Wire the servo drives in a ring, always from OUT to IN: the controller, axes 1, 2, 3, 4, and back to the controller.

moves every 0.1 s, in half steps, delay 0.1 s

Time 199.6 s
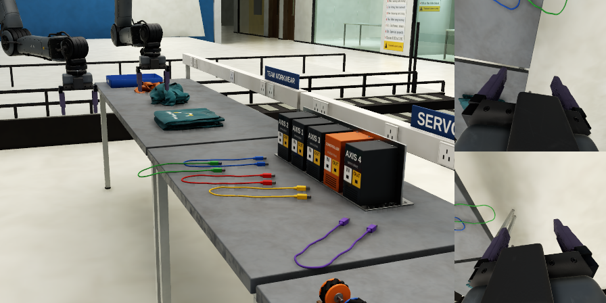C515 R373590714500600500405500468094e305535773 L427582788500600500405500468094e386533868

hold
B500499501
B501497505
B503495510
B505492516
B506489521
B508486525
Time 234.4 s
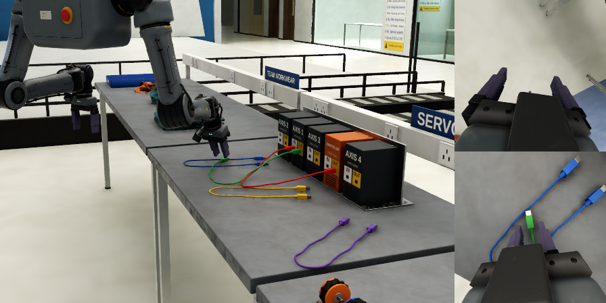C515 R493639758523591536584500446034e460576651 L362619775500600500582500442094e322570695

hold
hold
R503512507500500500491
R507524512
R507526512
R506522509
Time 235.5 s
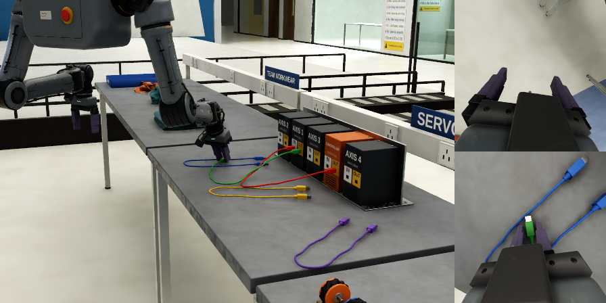C515 R495645761523591535584500446025e461576655 L362619775500600500582500442094e322570695

hold
hold
hold
hold
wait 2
R502486501500504500500
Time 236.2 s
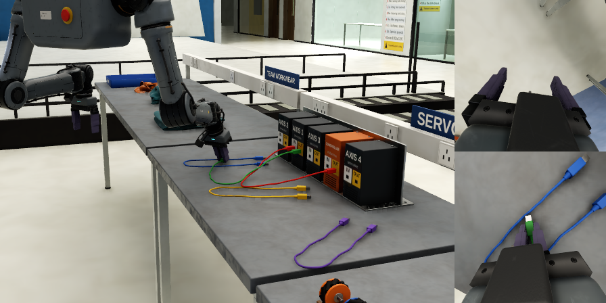C515 R495645761523591535584499446015e461576655 L362619775500600500582500442094e322570695

R508472503500510500500
R526460505500518500500
R547454509500526500500
R565462513500532500500
R576474515500534500500
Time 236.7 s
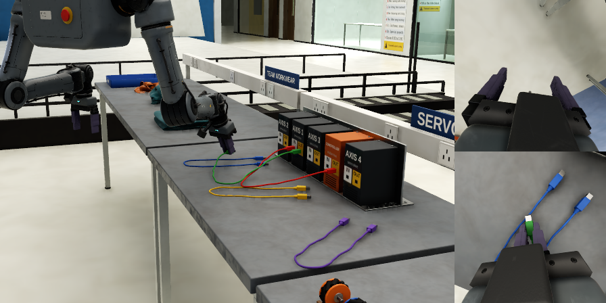C515 R502636762528591531575500433015e462576657 L362619775500600500582500442094e322570695

R578482515500534500500
R580482513500532500500
R580482513500532500500
R580482513500534500500
R580484513501532498500
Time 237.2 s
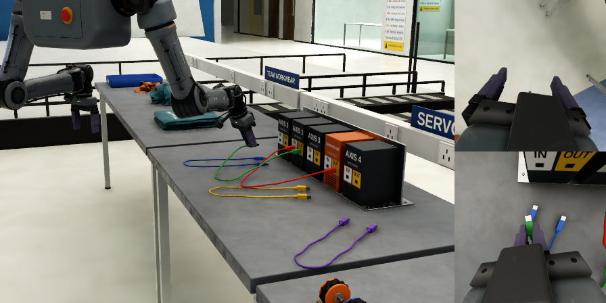C515 R526631766537591520547500412015e471571672 L362619775500600500582500442094e322570695

R574486514501528498500
R556490512500520500500
R536494511500512500500
R517500504500506500500
R504500500
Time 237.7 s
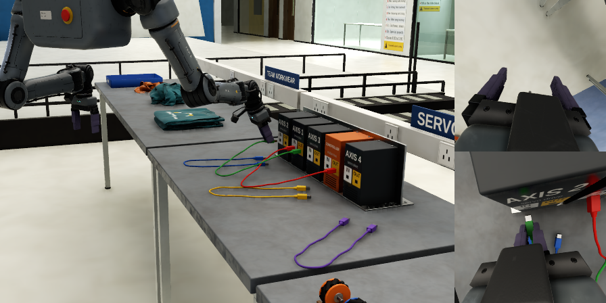C515 R540628769540591514532500405015e476566682 L362619775500600500582500442094e322570695

hold
hold
hold
hold
R511498502500500496500
R518496505502500494500
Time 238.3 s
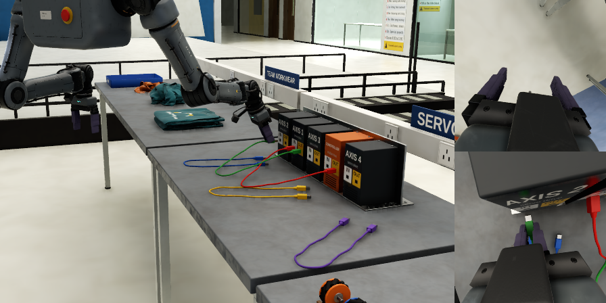C515 R540628769540591514532500405015e476566682 L362619775500600500582500442094e322570695

R522496507500500496500
R519500507
R521498509
R527496510
R533494512
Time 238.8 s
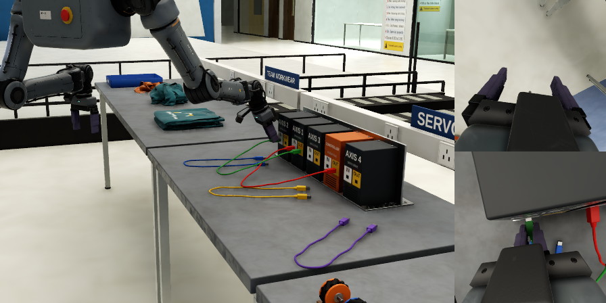C515 R544628770542590513532499405015e478564685 L362619775500600500582500442094e322570695

R541494514
R537492512
R531490511
R522492507
R509494504
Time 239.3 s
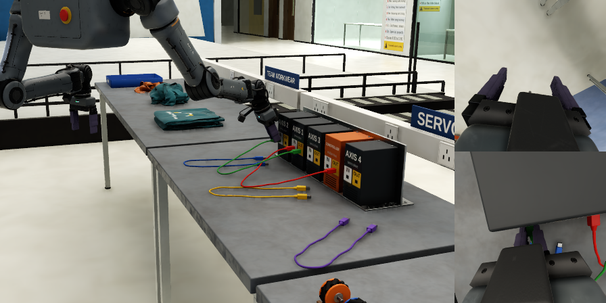C515 R546628771540591512532499405015e479562688 L361620774500600500582500442094e322570695

R503496502
R498496499
R498496499
hold
hold
R503496502
